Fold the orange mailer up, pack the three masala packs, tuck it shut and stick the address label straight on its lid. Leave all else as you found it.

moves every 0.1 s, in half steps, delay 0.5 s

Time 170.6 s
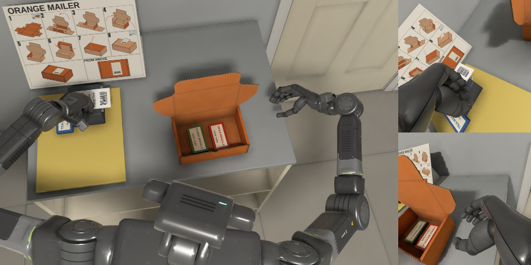C565 R567773397426563479473500596041t515519624i521575625m504576625r487576622l472578609e604757308 L416773386503600499463500407007t515467624i521441626m504449626r488446622l472447609e362721299

R488500526 L473500514502484499500t500519500i500482500m500483500r500483500l500482500
R489498527 L473500514502482499500t500518500i500480500m500482500r500481500l500481499
R490500525 L473498514502482499500t500518499i500481499m500482500r500481500l500482497
R488498526 L475500513502482499500t500518500i500483500m500480500r500483499l500484495
R488500526 L475500513502484499500t500518499i500483499m500479500r500482500l500486494
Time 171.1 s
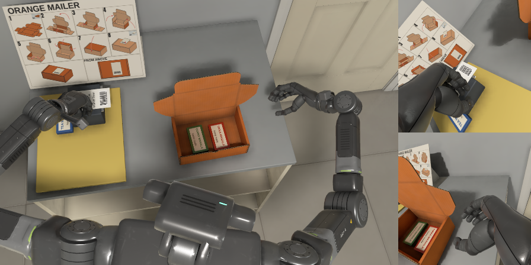C565 R566773399425563479473500596041t515519624i521575625m504576625r487576622l472578609e603756310 L414773388503600499467500405021t515472625i521435626m504437626r488435622l472434610e362721299

R489498527501500497500 L473500514503484501500t500518496i500483496m500480497r500481497l501490494
R490500527 L473498514503484501500t500516493i500485493m500485495r500485495l500488492
R490498525 L476498515500482500500m500490495r500490495
R490500525 L476498515500482500500
R490500525 L475498513502482499500t501503498l499494496
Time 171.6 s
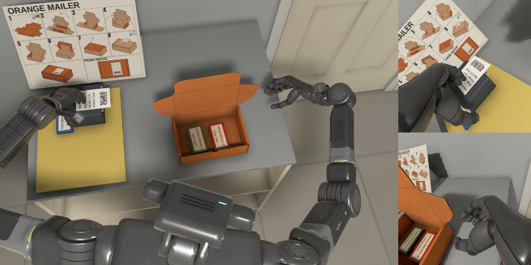C565 R563773406425563479473500596041t515519624i521575625m504576625r487576622l472578609e599754316 L407774391504600501481502402078t515500625i521406626m504409626r488406622l472405607e362721299

R488498526 L473500514503484501500l499495496
R488498526 L475500513503484501500t501500500l499497497
R488498526 L477502513502484499500t501499500
R487498524501502502500 L475506513502482499500t500499500l499497498
R487498522499502504500 L479518512502484499500t499499500
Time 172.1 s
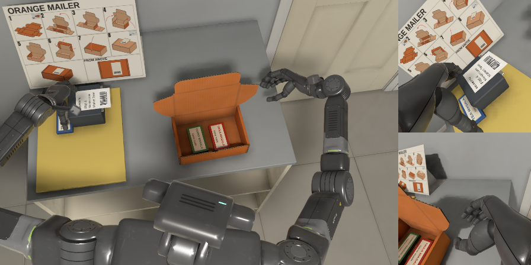C565 R560773413426564479473500596041t515519624i521575625m504576625r487576622l472578609e593750324 L400774396503600502497503400096t515522618i521385619m504385621r488385617l473392600e362722299

R485498522499500504500 L486530507
R488498519499500504500 L494532502501496502500l500499499
L499520498
R499498503
hold
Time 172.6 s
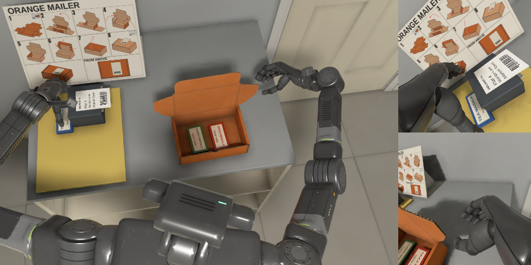C565 R557774419426564479473500596041t515519624i521575625m504576625r487576622l472578609e589746330 L394775399503600504509504401096t517522618i521385619m504385621r488384617l472390598e363723300

R501498497
hold
hold
hold
R502498495
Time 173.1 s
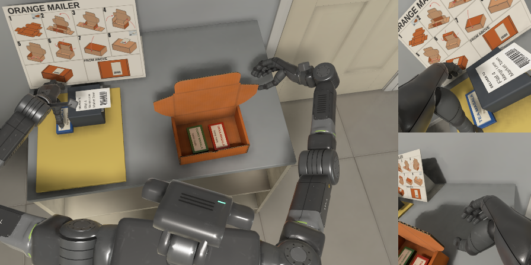C565 R554774423424562479474500596041t515519624i521575625m504576625r487576622l472578609e584742334 L392781400503600505514504401096t516521618i521385619m504385621r488384617l472387596e363725301

hold
hold
hold
L487514492500500494500
L473532489502498489500
L475552490500498489500
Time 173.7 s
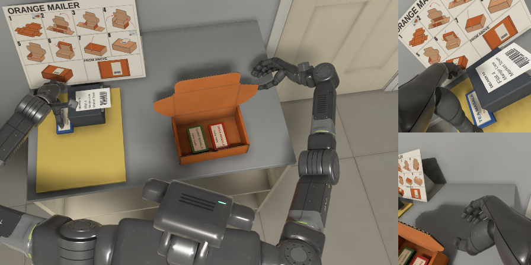C565 R554774423424562479474500596041t515519624i521575625m504576625r487576622l472578609e584743334 L392781400503600505514504401096t516521618i521385619m504385621r488384617l472387596e363725301

L492560494
L506568498
L506566500
L506554498
R501498497 L503536497
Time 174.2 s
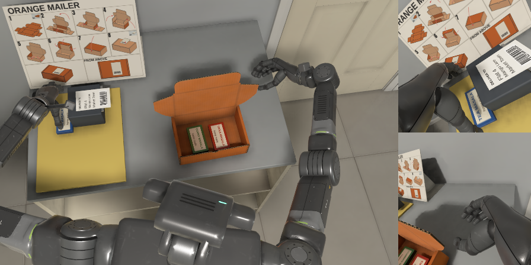C565 R554774423424562479474500596041t515519624i521575625m504576625r487576622l472578609e584743334 L389785399507600505515504401096t516521618i521385619m504385621r488384617l472387596e363724299

L501518497
hold
hold
hold
Lt500498502i500502502m500503502r500503502l500503502
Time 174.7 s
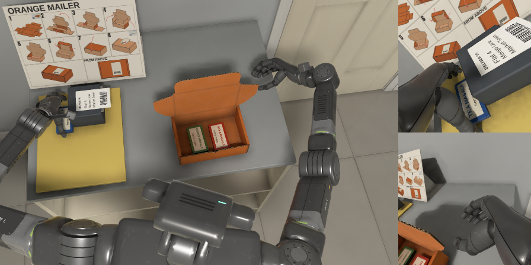C565 R554774423424562479474500596041t515519624i521575625m504576625r487576622l472578609e584743334 L389800399509600505515504401096t516521618i521385619m504385621r488384617l472387596e365731300

Lt500496503i500504503m500505503r500505503l500505504
Li500505503m500505503r500505503l500505504
Lt500493503i500507504m500506503r500505503l500505504
Lt500494503i500507503m500505502r500505502l500505504
Li500506503m500505501r500505502l500506504
Lt500496502i500505502m500505501r500505501
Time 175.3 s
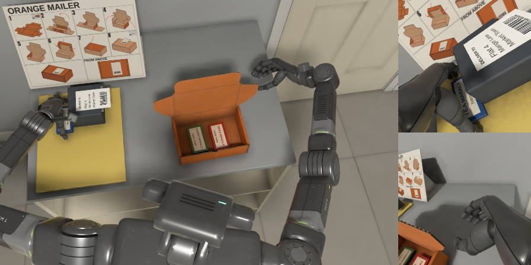C565 R554774423424562479474500596041t515519624i521575625m504576625r487576622l472578609e584743334 L389802399508600505515504401096t515520619i521386620m504386622r488386618l472389597e365731301

Lt500495501m500506500r500505500l500502501
Li500498499m500505500r500505500
Li501500500m499500500r500504500l500502501
Lt500489504i500503501m500500501r500501500
Lt500483505i500506502m500502501r500502500
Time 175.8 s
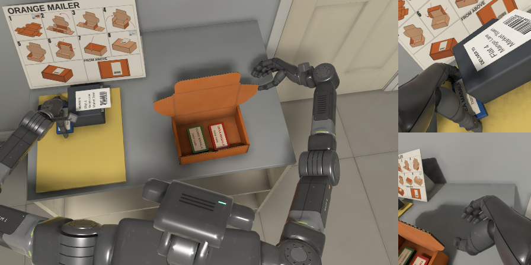C565 R554774423424562479474500596041t515519624i521575625m504576625r487576622l472578609e584743334 L389802399509600505515504401096t515513623i521395624m504395625r488394621l472397603e365731301

Lt500481505i500506502m500504501
Lt499483504i500507502m500505500r500504501
hold
Lt499485503
hold
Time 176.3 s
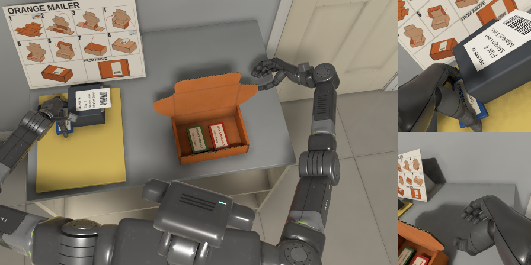C565 R554774423424562479474500596041t515519624i521575625m504576625r487576622l472578609e584743334 L389802399509600505515504401096t515512623i521396625m504397626r488397621l472400605e365731301

hold
L499484475
L498472452
L500470434
L505480426
L510488422
L513490423500504500500
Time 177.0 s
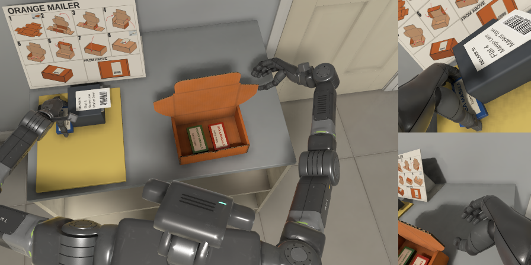C565 R554774423424562479474500596041t515519624i521575625m504576625r487576622l472578609e584743334 L389802399509600505515504401096t516510624i521396625m504397625r488397621l472400605e365731301

L519492427500516500500
L523492428500528500500
L528492430500536500500t498486503
L528490437500536500500
L521494457500524500500
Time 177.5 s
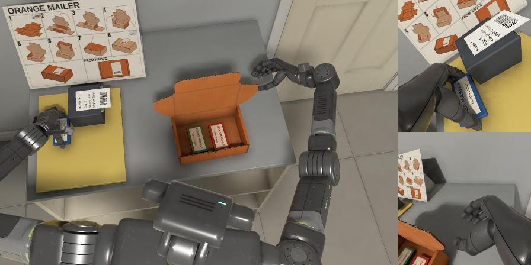C565 R554774422424562479474500596041t515519624i521575625m504576625r487576622l472578609e584743334 L390797385508600505515504401096t516509624i521396625m504397625r488397621l472400605e360717292

L510496480
hold
L501498497497500499500
hold
hold
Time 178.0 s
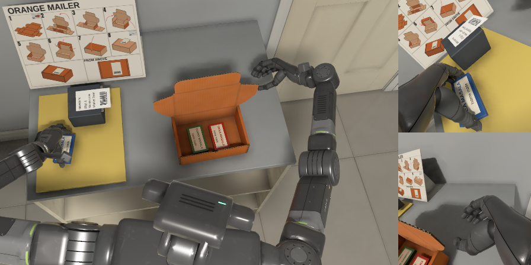C565 R554774423424562479474500596041t515519624i521575625m504576625r487576622l472578609e584743334 L395796368509600504493505400096t515510624i521396625m504397625r488397621l472400605e359702287

hold
L515456507501494502500
L529416517501490502500e502472489
L544388522502490499500
L553396517
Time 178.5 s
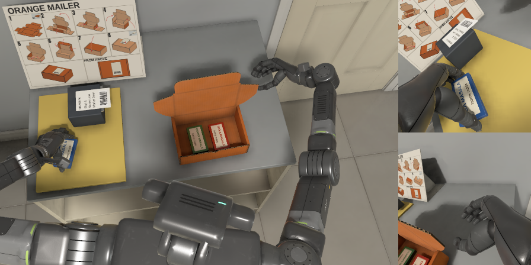C565 R554774423424562479474500596041t515519624i521575625m504576625r487576622l472578609e584743334 L396796366510599503489504401096t515510624i521396625m504397625r488397621l472400605e360700286

L570422507500512500500
L588454496500530500500
L598482488500544500500
L598494484500548500500t500486503i499507502m501505501r500505501
L600498481500550500500
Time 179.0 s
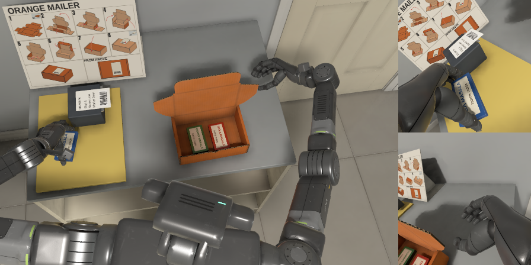C565 R554774423424562479474500596041t515519624i521575625m504576625r487576622l472578609e584742334 L400784369509600504494504400096t515510624i521396625m504397625r488397621l472400605e360696285

L597500480500550500500
L597500480502550499500
L598500482502550499500
L598498482500550500500
L600500483500548500500
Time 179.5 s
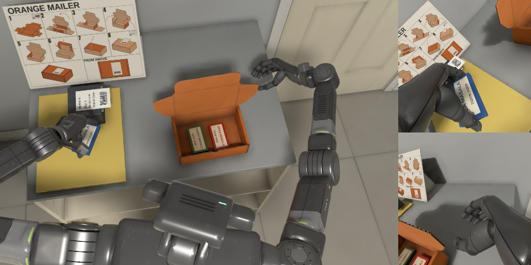C565 R554774423424562479474500596041t515519624i521575625m504576625r487576622l472578609e584742334 L420773368510600501471504405096t515510624i521396625m504397625r488397621l472400605e360701288

L607500491500546500500
L613502500500544500500
L614502517500536500500
L614502527502528499500
L612502534502524499500
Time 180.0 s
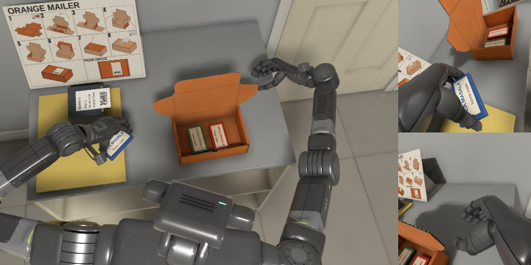C565 R554774423424562479474500596041t515519624i521575625m504576625r487576622l472578609e584742334 L443774364509600498435504424096t515510624i520396625m504397626r487398621l472400605e363729297

L612502534502524499500
L610502535500522500500
L610500535500522500500
L613500536502522499500
L611504537502522499500
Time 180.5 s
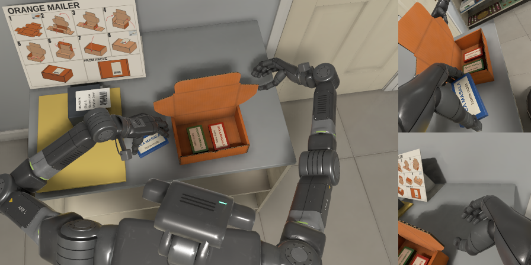C565 R554774423424562479474500596041t515519624i521575625m504576625r487576622l472578609e584743334 L470775367508600494414504450096t515510624i520396625m504397626r487398621l472400605e382750318

L600518536502520499500
L585528535502518499500t498487503m500504500r501505501
L551522524
L519508510501504497500
hold
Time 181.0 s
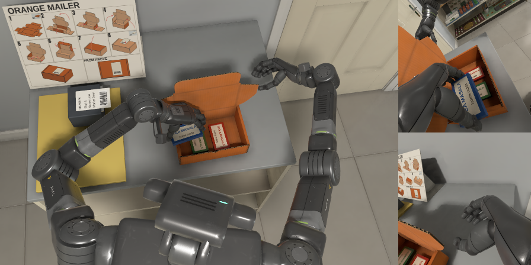C565 R554774423424562479474500596041t515519624i521575625m504576625r487576622l472578609e584743334 L497776376506600493405504468096t515510624i520396625m504397626r487398621l472400605e407755337

hold
hold
hold
hold
L496498499
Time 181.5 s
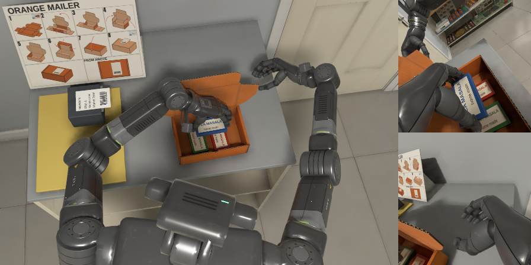C565 R555774423424562479474500596041t515519624i521575625m504576625r487576622l472578609e584743334 L514780383505600493402504480096t514511623i520396625m504398626r488398621l472400605e425755344

L495498498
Lt500486503i500505501r500504501
hold
hold
L498532501
L496566501
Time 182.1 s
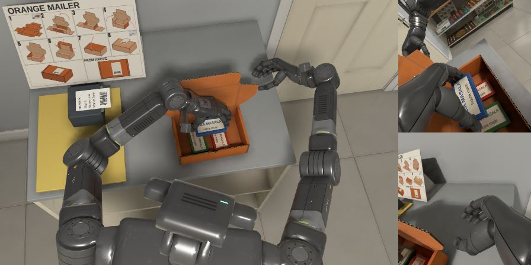C565 R555774423424562479474500596041t515519624i521575625m504576625r487576622l472578609e584743334 L514780383506600493402504480096t514511623i520396625m504398626r488398621l472400605e424755344

L496590499500502500500
L496586499
L497564499
L499540498
L499516498
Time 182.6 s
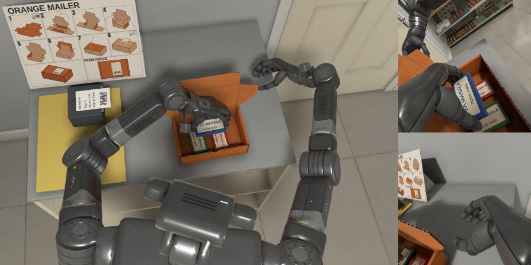C565 R555774423424562479474500596041t515519624i521575625m504576625r487576622l472578609e584743334 L513782383506600493402505480096t515510624i520396625m504397625r488398622l472400605e424756343

hold
hold
R483498495499500504500 L497506499503500503500
R469498492497500510500 L499512498506500504500
R459500491496500512500 L499516498506500506500
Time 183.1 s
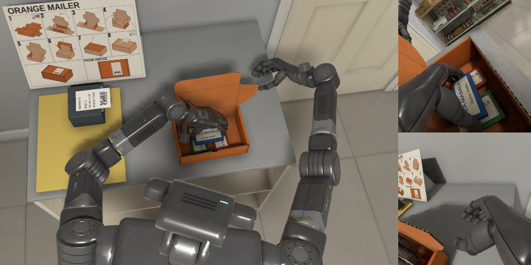C565 R555774423424562479474500596041t515519624i521575625m504576625r487576622l472578609e584743334 L513800383506600493402504481096t515510624i520396625m504397625r488398622l472400605e424762338

R462500490496502512500 L499520496506500504500
R476502475497502514500 L497522497
R495502457495500515500 L497520497501500504500
R504500446497500514500 Lt500483504i500506502r500502500
R501500444498500511500
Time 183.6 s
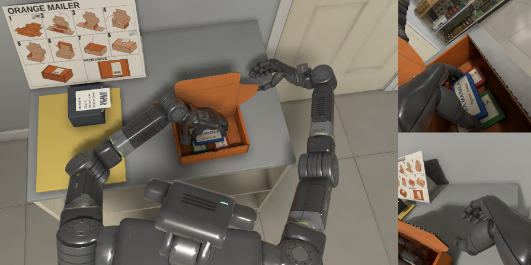C565 R551774422422558479474500596041t515519624i521575625m504576625r487576622l472578609e584744333 L513801384504600495402503481096t516510624i520397625m504398625r488398622l472400605e425762338

R495500444t500498500
R487498447e528536448
R472498457t501494501e519528459
R461498469t501493501e507524472
R467498484t501492501e498514488
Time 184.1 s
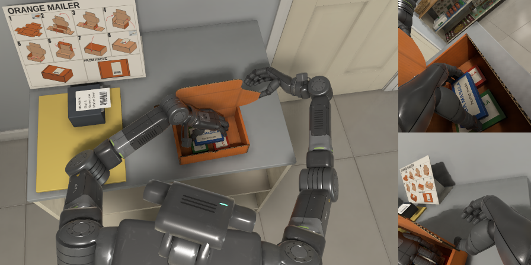C565 R547774413416549478474500597040t515520624i521575625m504576625r487576622l472578610e586754326 L513801384503600499402503481096t516511623i520397625m505398625r488398622l472400605e425762338

Rt502493501
Rt502494501
hold
hold
R487500500500496500500t501505500i500495500m500495500r500495500l500496500
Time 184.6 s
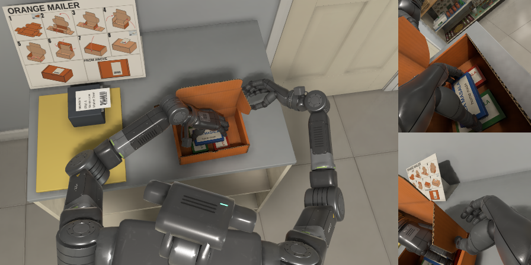C565 R542774403415547478475500597039t514521624i521575625m504576625r487576622l472578609e591763315 L513801384503600499402503481096t516511623i520396625m505398625r488398621l472400605e425762338

R477500500500492500500t501506500
R470500500500490500500t500507500i500495500m500495500r500494500l500496500
R469498503500492500500t500506500i500495500m500495500r500494500l500496500
R469500503500492500500t500506499i500495500m500495500r500494500l500496500
R469500503500494500500t501507499i499500500m500495500r500494500l500496500
R469500503500494500500t501507500i500501500m500501500r500494500l500495500
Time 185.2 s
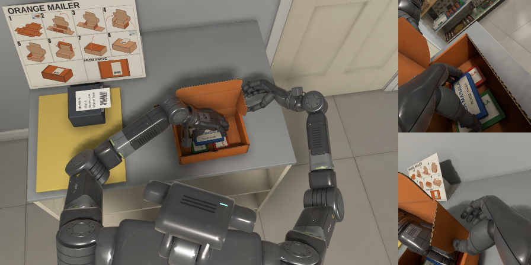C565 R541774403415547477474500596043t515516625i521574625m504575625r487575622l472577610e591763314 L513801384503600499402503481096t516511623i520396625m505398625r488398621l472400605e425762338

R469500503t501505499i500497499m500499499r500498499l500493500
R470500504500498500500t501507498i500494499m500499499r500498499
R470500506500498500500t501507498i500493499m500497499r500498499l500496500
R479498507r501500500
Rm500498500
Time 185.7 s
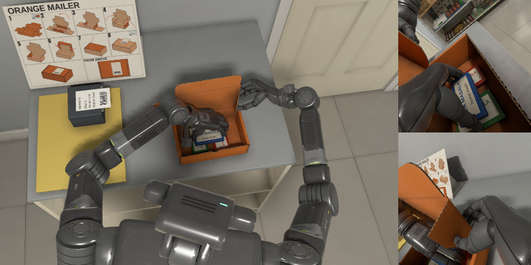C565 R534774403417547470466500594030t514523625i521568626m504567625r487565622l473570610e586763318 L513801384503600499402503481096t516511623i520396625m505398625r488398621l472400605e425762338

R497500503t501505499i500498499m500498500r501500500
R499500503t501506499i500497499m500498500l500499500
Rt501507499i500496500m500498500r499500500
R499498504t501508499i500496500m500498500r499500500l500498500
Ri500495499m500497500
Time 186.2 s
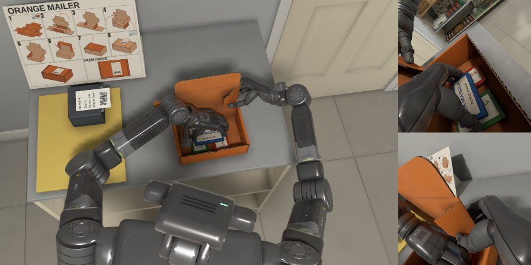C565 R528774404418547468464500593020t514529623i521563625m504565624r487562621l473563610e584762320 L513801384503600499402503481096t516511623i520396625m505398625r488398621l472400605e425762338

Rt501508498i500494498m500497499r500499500l500497500
Ri500494499m500497500l500497500
hold
R500498500m500498500
Rt500506499i499494499m500498500l500498500
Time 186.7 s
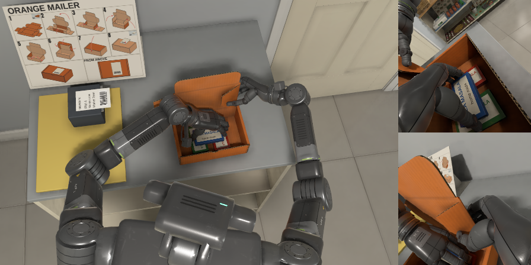C565 R528774404418547468464500593013t515533623i521561625m504562624r487562621l473562610e583762321 L513801384503600499402503481096t516511623i520396625m505397625r488398621l472400605e425762338

Ri499494498
R498500501m500498500l500498500
Rt500507498i500493498m500497500l500498500
Rt501509497i500493498m500497499r500499500
R498500501t501512496i500492497
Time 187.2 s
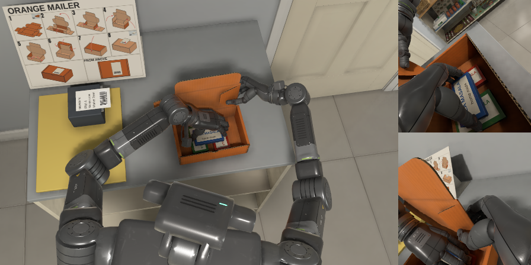C565 R528774405418547468464500593006t515537622i521558625m504558624r487561621l473558610e583762321 L513801384503600499402503481096t516511623i520396625m505397625r488398621l472400605e425762338

Rt501515494i499490496m500497498
Rt501514495r500499500
Rt500507498i500495499m500499500 Lt500492502i500503501m500502500r500501500
R500500500t500499500i501500500m500500501r500501500 L497516497t500501500i500501500m500501500r500501500
R502500499t500499500i500501500m500501500r500502500l500501500 L497514497i500499500m500499500r500499500l500499499
R501500497t500498500i500502500m500502500r500503500l500502500 L497510497t500501500i500498500m500498501r500498500l500498499
Rt500498500i500502500m500503500r500503500l500503500 L495506498t500501500i500498500m500496501r500497500l500497498
R501498496t500498500i500503500m500503500r500503500l500504500 L497504497t500502499i500498499m500496501r500497500l500496498
R520498497t500491500i500510500m500509500r500508500l500508500 L497488497t500507496i500495497m500491498r500493498l500493495
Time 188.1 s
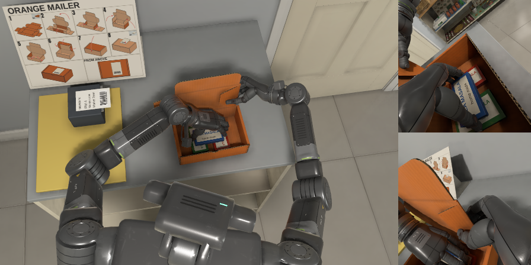C565 R528774405418547468464500593004t515537623i521556625m504556624r487560621l473555610e583762321 L513801384503600499402503481096t516511623i521396625m505397625r488398621l472400605e425762338

R553498500500498500500t500490500i500511499m500509500r500506500l500512500 L499464496t499508496m499490497l500493496
R582498505500496500500t500490501i500508500 L499438498t499503498i500497499m499493498
R593496505500494500500t500494500i500502500l500507500 L501426496501498502500t501499501m499499500l500499500
R583496489502488495500t500501501m500501501 L497426491m500502501
R564494466509478484500t500503500 L496426489503496501500t502498501i500501500
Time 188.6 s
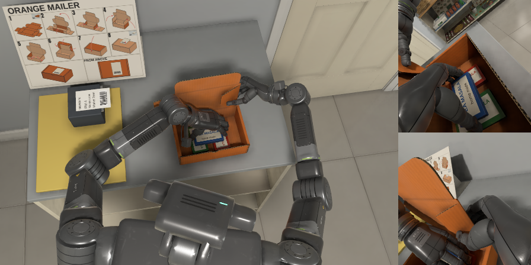C565 R528774404418547468464500593013t515532624i521561625m504560625r487564621l473559610e584762321 L513801384503600498402502481096t516514622i521393624m505395625r488394621l472397603e424762338

R544494446513470476500m500501500 L493428487503496503500t499498500
R532494435515466471500t500502500 L495428487503496503500m500501500
R521494446511472477500 L496442489503498503500
R510496469506484487500 L497468492
L497490497
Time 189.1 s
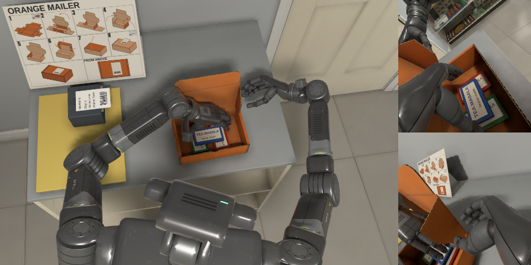C565 R545774405419548465460500592033t515521624i521569625m504568625r487570621l473571610e588756323 L513788383502600498402501480096t516518621i521389622m504388623r488389619l472391599e424758342

R497498499
hold
hold
hold
R497496497
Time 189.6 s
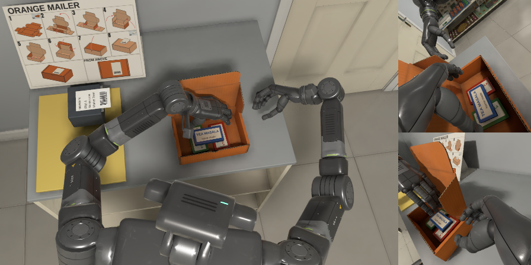C565 R554774393438564455441500581029t515525625i521569625m504569625r487570621l473571610e595754320 L512774381499600501403500477096t515516621i521390622m504389623r488389619l472392600e423753345

L499498496
hold
R497498497
hold
hold
R500496487510488492500 L459496485490490497500t500498501i500504502m500503501r500503501l500505503
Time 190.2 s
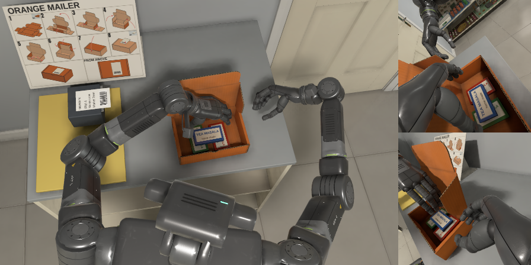C565 R554774393438564455441500581029t515525625i521569625m504569625r487570621l473571610e595754320 L512774381499600501403500478096t515516621i521390622m504389623r488389619l472392600e423753345

R501496474522474484500 L418496472482482492500t500493503i500509504m500509502r500508502l500509505e421508469
R501492466529464479500 L389496463477476489500t500490504i500513504m500512502r500511502l501510506
R500494464529464479500 L387496462477478489500t500491503i500511502m500510501r500509501
R502494465529464479500 L391496462476478492500t500492501i500510500m500511500r500511501
R504496464529464479500 L391496462476478492500i500510499m500512500r500513500l500504502
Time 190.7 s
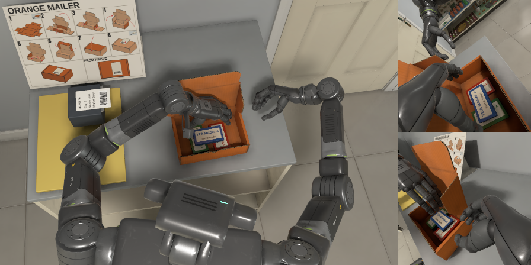C565 R554774393438564455441500581029t515525625i521569625m504569625r487570621l473571610e595754320 L512774380500600501403500477096t515516621i521390622m504389623r488389619l472392600e423753345

R504496463529464481500 L392496464475476490500t499494500i500510500m500512500r500513500l500508503
R504498463527466482500e522494486 L394496470474474488500t499491500i500512500m500512500r500512500l500509503
R499496462527464482500 L410496492474466482500t500488500i500512500m500512500r500512500l500510502
R492496465527464482500 L428498513474458475500t500489500i501510500m500510500r500506500l500511501
R470496468528468484500 L447500530477452472500t500489500i501505500m500505500r500505500l500505500
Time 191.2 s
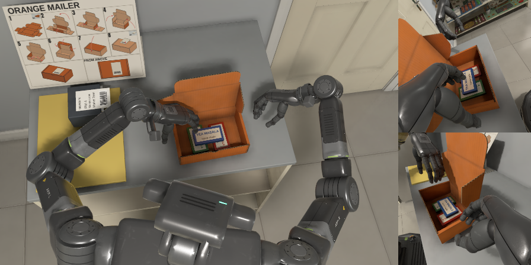C565 R556774385463583458420495560029t515525625i521569625m504569625r487570621l473571610e598753319 L487773371509598483409502460083t516504625i521406626m504405625r488404622l473403606e402755334

R448500472529470487500 L454500538479450471500t500499500i500501500m500500501r500503500l500504500
R426498478527474492500 L461498539479450471500t500496500i500503500m500502500l500503500
R416500483524478496500 L461500539478450469500t500499500i500501500m500501500l500501500
R411498487523482498500 L462500537480450469500t500495500l500502500
R409498488523482498500 L462500537481450471500t500499500
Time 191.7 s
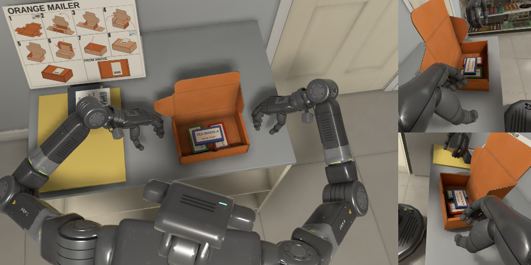C565 R556774377488595472406498533029t515525625i521569625m504569625r487570621l473571610e602752315 L466773368531590469424504435052t515490624i521424625m504423625r488421621l472418610e382752316

R408500486523480498500 L465500538481450471500t500494500i500502500m500502500
R411502489523482498500 L469502545481450471500t500497500i500499500m500501500
R418514502518486498500 L484504561485452471500t500496500i500501500
R428530517513490500500 L502508578491454474500t500499500i500499500m500499500
R445550530506494500500 L523510589496458478500
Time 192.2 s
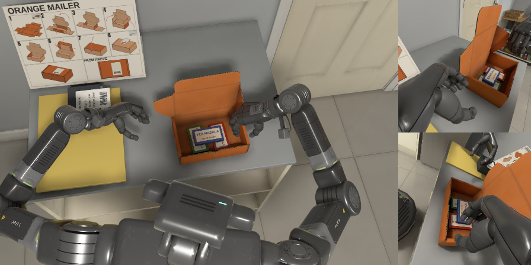C565 R538774374497600492401498514029t515525625i521569625m504569625r487570621l473571610e599756315 L458772378564573476459506409045t515485625i521425625m504425625r488424621l472421609e375752304

R462566537 L541512590498462484500i500499500
R480578533 L570506566500474489500
R492580524 L589502536501486496500
R497572510 L570498511
R501556502 L535496498
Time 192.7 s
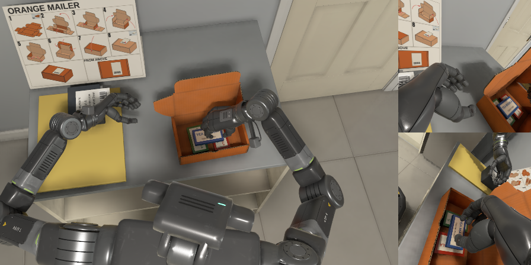C565 R518778375499600506400499502029t515525625i521569625m504569625r487570621l473571610e589759320 L454773393585553498498499400040t515481625i521426625m504425625r488424621l472422609e376756300

R501532497 L511496477
L513498459
L518500449
L522500450t500501500
Rt500503500 L529498451
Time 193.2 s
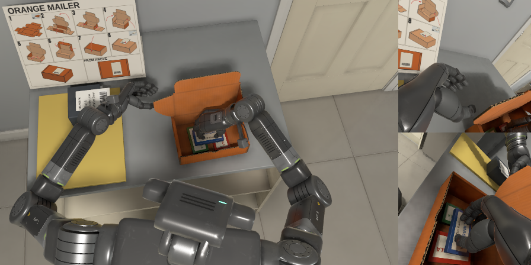C565 R514796381498600507400498501029t516525624i521569625m504569625r487570621l473571610e581764320 L469774406588547511513498401041t515481625i521425625m504425625r488424621l472422609e391767309

Rt500508499i500498500m500499500 L535498456t501503500
Ri500497500m500498500 L547498471t502505500
L550498486t502506501
L537498497t503507501
Rt500506499 L520498501t503507501
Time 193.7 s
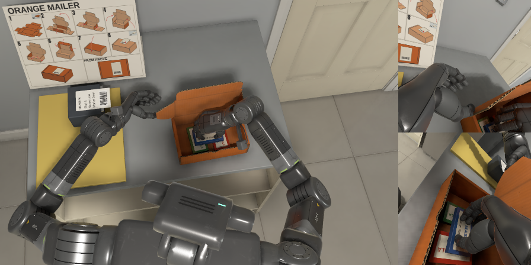C565 R513796381499600508400499501030t515524624i521568625m504569625r487570621l473571610e581764320 L471774396587547511513499401038t514478624i521425625m504425625r488424621l472422609e390769304

Rt501503500i500498500
Rt501502500i500499500m500501500
Rt501501500
Rt501500500 L510496503500502500500t501496500i500505500m500505500r500505500l500504500
Ri500501500 L519490506500506500500t500495500
